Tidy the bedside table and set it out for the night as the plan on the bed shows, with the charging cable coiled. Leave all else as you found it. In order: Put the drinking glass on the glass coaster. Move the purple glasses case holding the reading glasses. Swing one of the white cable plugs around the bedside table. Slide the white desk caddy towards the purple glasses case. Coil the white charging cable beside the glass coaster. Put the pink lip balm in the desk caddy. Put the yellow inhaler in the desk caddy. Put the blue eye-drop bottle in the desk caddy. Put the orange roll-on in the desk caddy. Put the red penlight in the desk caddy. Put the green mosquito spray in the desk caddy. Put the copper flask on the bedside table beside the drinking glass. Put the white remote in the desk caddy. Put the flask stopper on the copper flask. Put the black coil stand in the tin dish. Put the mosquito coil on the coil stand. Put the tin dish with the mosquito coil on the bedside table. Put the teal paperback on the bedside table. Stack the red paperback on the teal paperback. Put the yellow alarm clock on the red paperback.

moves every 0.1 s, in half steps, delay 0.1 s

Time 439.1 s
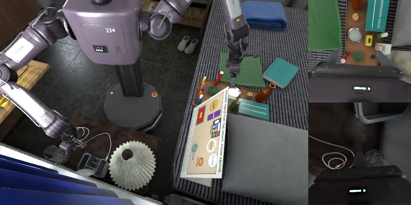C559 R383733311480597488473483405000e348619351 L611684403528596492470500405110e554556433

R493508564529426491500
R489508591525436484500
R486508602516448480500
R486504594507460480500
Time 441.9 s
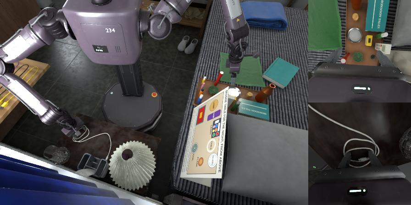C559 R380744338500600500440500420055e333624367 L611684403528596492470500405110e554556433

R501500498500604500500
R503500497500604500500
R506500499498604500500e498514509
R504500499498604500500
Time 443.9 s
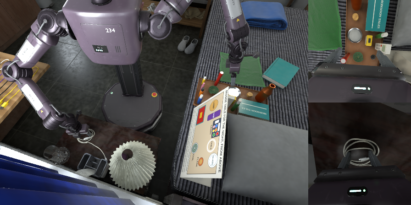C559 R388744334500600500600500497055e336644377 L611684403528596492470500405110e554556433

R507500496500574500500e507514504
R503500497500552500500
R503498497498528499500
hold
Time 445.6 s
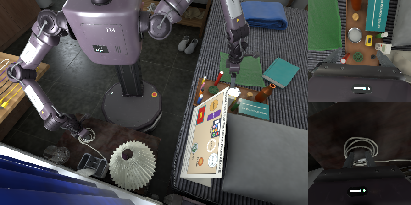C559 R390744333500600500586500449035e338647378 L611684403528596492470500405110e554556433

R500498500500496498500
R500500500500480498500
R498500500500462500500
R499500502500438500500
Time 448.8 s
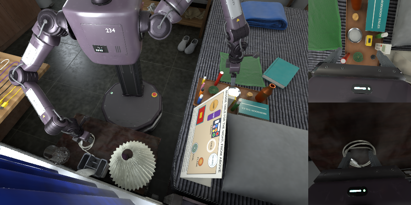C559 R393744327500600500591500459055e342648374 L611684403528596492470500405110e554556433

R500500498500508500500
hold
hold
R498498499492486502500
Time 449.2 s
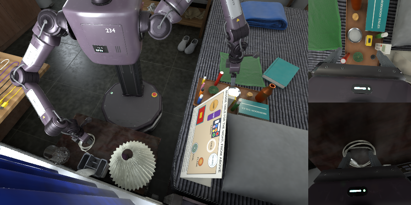C559 R393744326500600501586500449055e343649374 L611684403528596492470500405110e554556433

R496498493483470506500
R492498485474454511500
R492496477466446511500
R489496464459456508500
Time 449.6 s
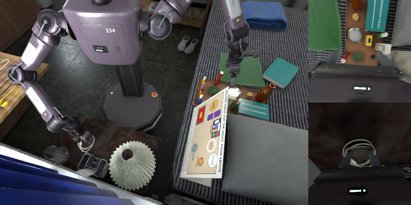C559 R393744324496599488595500468055e340647376 L611684403528596492470500405110e554556433

R486496452456474507500
R487496446460492506500
R490496443466504502500
R492496442472516503500e510506489
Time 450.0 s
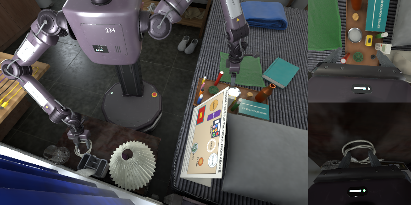C559 R390743315495591459599501490055e334644381 L611684403528596492470500405110e554556433

R493496444478522503500e521512478
R495496454486522501500
R497498470492520500490
R498498484494512499490
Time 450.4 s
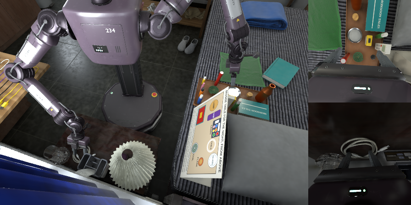C559 R389743303486583446597500476055e337646378 L611684403528596492470500405110e554556433

R501500496498504500490
hold
hold
R499498502500500500474
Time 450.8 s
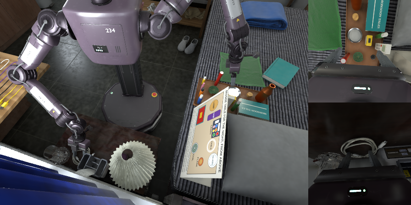C559 R389743301483582445596500471048e339648377 L611684403528596492470500405110e554556433

hold
hold
R498500500
hold
hold
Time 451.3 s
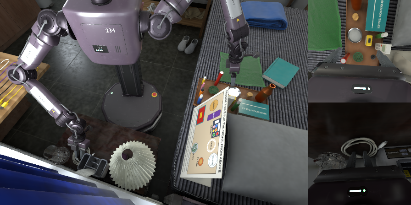C559 R388743301483582445596500471022e339647377 L611684403528596492470500405110e554556433

R500484500
R499466502500498500500
R497448505500488502500
R497438511502474508500
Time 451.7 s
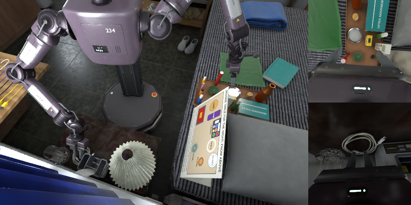C559 R388738301484582445596501473022e338646378 L611684403528596492470500405110e554556433

R496446517503454512500
R498462527502434516500
R500472533500426516500
R504476534498426515540e465446525
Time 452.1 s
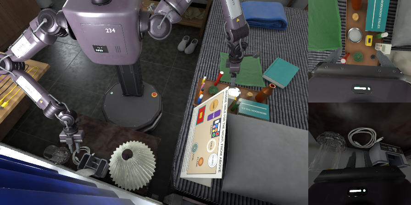C559 R388727306498582443599511512022e329637382 L611684403528596492470500405110e554556433

R506478534494426516540
R506480534492426516540
R507478537492426518540
R508472539489424521540
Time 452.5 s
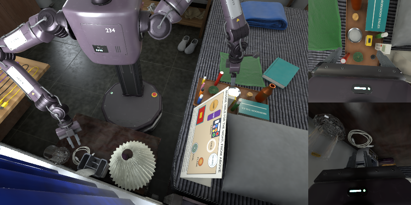C559 R390722313520581445574524562030e322626389 L611684403528596492470500405110e554556433

R501468539487424524532
R492464535484424529500
R479460530481424531500
R467458525479424534500
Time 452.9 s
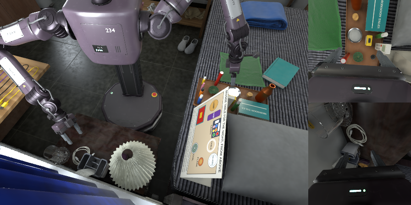C559 R389715321534581453522542588070e318618396 L611684403528596492470500405110e554556433

R459456518475424533500
R455454511471424532500
R457452509468424530500
R461448508466424529500
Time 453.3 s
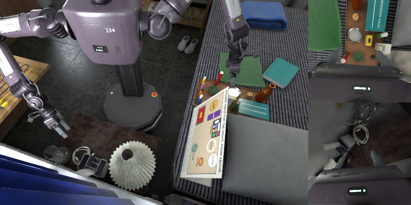C559 R380705325539582458460557572070e316610406 L611684403528596492470500405110e554556433

R469444518465426527500
R477438530465426527500
R482434537465426525500e504476559
R484434537464424523500
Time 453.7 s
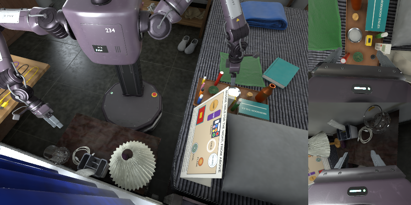C559 R374692330545580461419556520070e316603417 L611684403528596492470500405110e554556433

R484434537462426522500
R484432543462426522500
R477420549456430521500
R472412554451438520500
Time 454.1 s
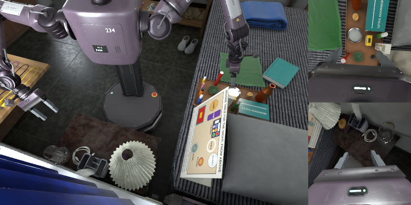C559 R371679337552578466415540465070e318598430 L611684403528596492470500405110e554556433

R475420556453450518500e548470602
R482432552456460515500e554480594
R491454537467472508500
R496472524479482505500
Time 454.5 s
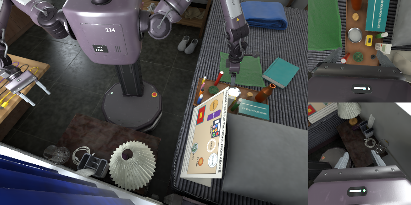C559 R366661349555573460434509426070e329591452 L611684403528596492470500405110e554556433

hold
R499498502498498500500
hold
R498500500
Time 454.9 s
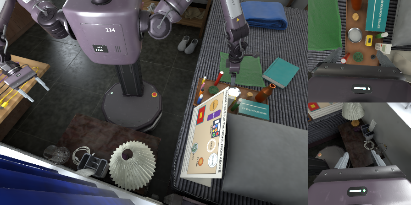C559 R365657352556571457440499420070e333590457 L611684403528596492470500405110e554556433

hold
hold
hold
R500500498
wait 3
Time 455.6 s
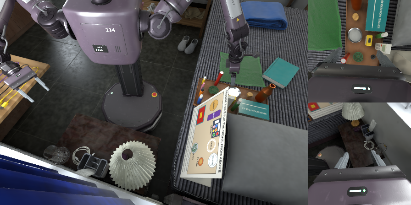C559 R365658352556571457440500420070e333590457 L611684403528596492470500405110e554556433

B499496500
B496484502
B492470503
B490464503
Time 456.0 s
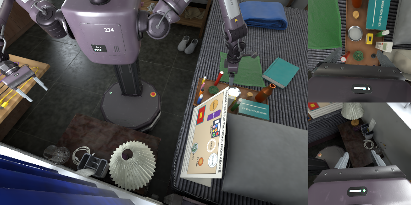C559 R362657353556571458440499420070e330590457 L607685405527596492470500404110e551556434

B491470503
B495484502
hold
hold
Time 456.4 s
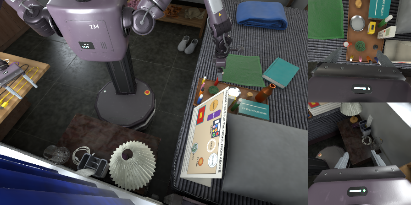C559 R349658356557570458441500419070e317590460 L595683410529595492471500404110e539556439

hold
R494502501
hold
hold
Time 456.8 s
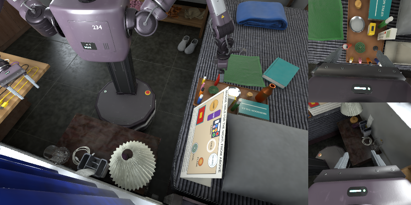C559 R351658356557571458441500419070e318590460 L597684409528596492471500404110e539556439

hold
hold
hold
L488506501500496500460
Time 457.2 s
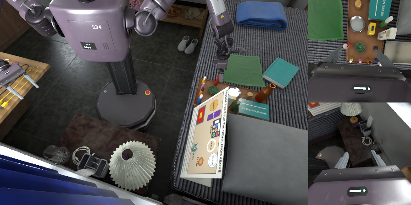C559 R351658356557571458441500419070e318590460 L597684410528596492471500404110e539556439

L472516505500492502460
L454530507499486504460
L440542506499480506500
L436552509501476506460
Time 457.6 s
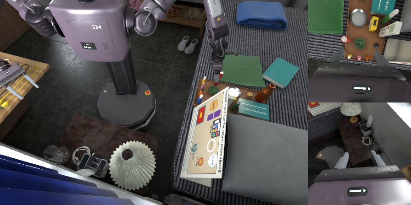C559 R351658356557571458441500419070e318590460 L589689410526596494479499402087e540557440

L445554509501476506460
L462544505501482504465
L478528501500488502500
L488516503500494502500
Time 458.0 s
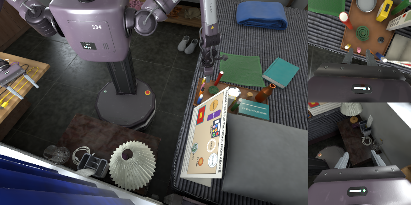C559 R351658356557571458441500419070e318590460 L579700412523597499495500400033e545563439

L496506501500498502500
hold
L500500500
hold
hold
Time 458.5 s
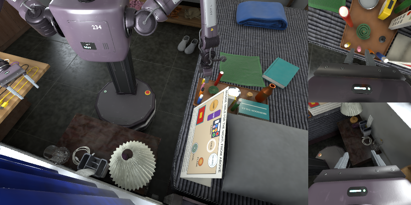C559 R351658356557571458441500419070e318590460 L578701412522597499497500400032e546564438

hold
L498510500
L499522502
L499536502
L498542500
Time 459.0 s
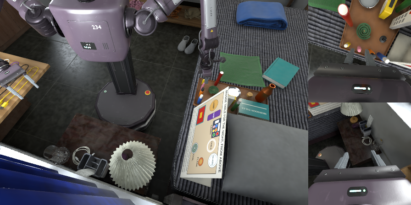C559 R351658356557571458441500419070e318590460 L578704412522597499497500400032e548566437

L500538500
L500526500
L498514500
hold
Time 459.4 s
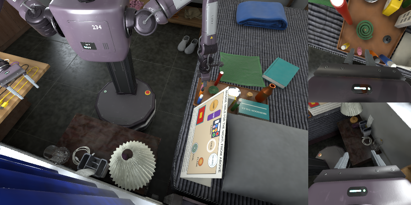C559 R351658356557571458441500419070e318590460 L578712412522598499496500400032e552572434

hold
L500498502500500500474
Le498502509
hold
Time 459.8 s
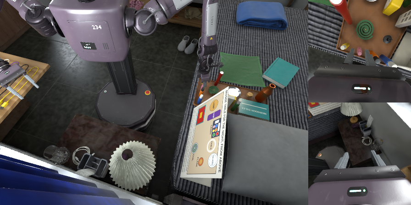C559 R351658356557571458441500419070e318590460 L578712412522597499497500400032e553573434

hold
hold
hold
L498498500
L498488500
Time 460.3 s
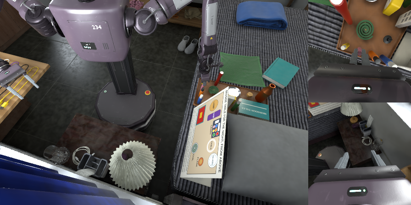C559 R351658356557571458441500419070e318589460 L578712412522597499497500400011e553573435

L500476500
L500462500
L498454500
L498460500
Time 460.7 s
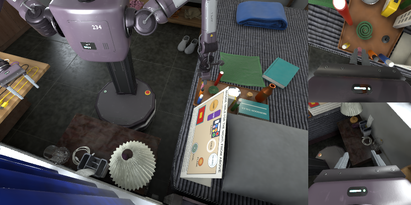C559 R351658356557571458441500419070e318589460 L578709412522597499496500400011e550569437

L500472500
L500486500
hold
L500500500
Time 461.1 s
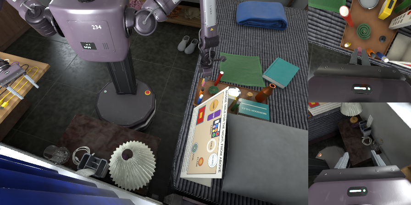C559 R351658356557571458441500419070e318589460 L577701412522597499497500400011e546564438

hold
hold
L484494496499500502500
L465490490495502505500
L438498482491506513500
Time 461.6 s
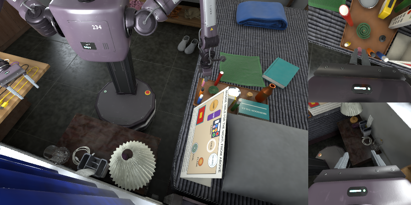C559 R351658356557571458441500419070e318589460 L577701412522598499497500400011e546564439

L413512474486508520500e494504516
L395532466481508525500
L385546458478510528500
L385554450478516526500
